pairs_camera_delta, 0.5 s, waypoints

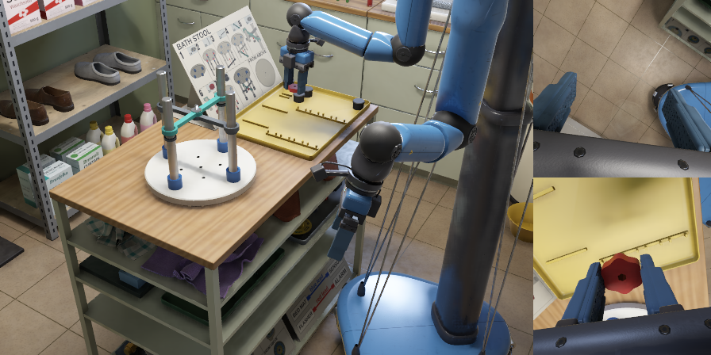R 86 -276 1982, -4 84 55, 74 39 -55, 40. L 141 120 1281, -29 83 48, 17 -45 88, 94. Base. Camera 1047, -1 -83 -56

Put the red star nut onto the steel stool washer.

R: position x=-91 y=+10 z=-102 rotation rx=-1.2 ry=-34.8 rz=-20.6 grip=-39 | L: position x=+0 y=-1 z=+0 | base forward=+0 left=+0 turn_left=+0.0
